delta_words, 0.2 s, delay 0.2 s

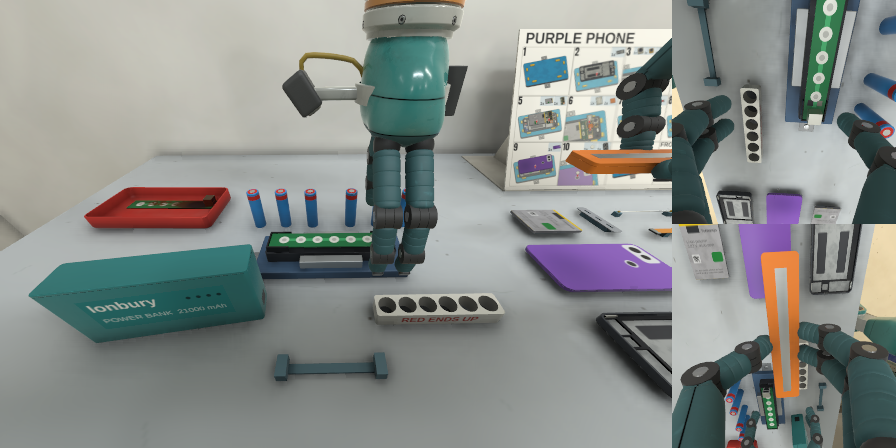R 263 66 176, -1 100 -1, 2 -1 -100, 18, tips 0 -17 145, 12 18 146, -12 18 146. L 47 141 185, 0 100 -3, -1 3 100, 94, tips 0 58 146, 12 -54 147, -12 -54 147. Base. Head 0 38. Camera 236, 0 62 79, 100 0 0

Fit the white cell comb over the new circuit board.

R close 15t500530484i500476489m500476489 L right 33 near 24 tipaway 0 close 27t500489500i500518500m500518500 B500500500
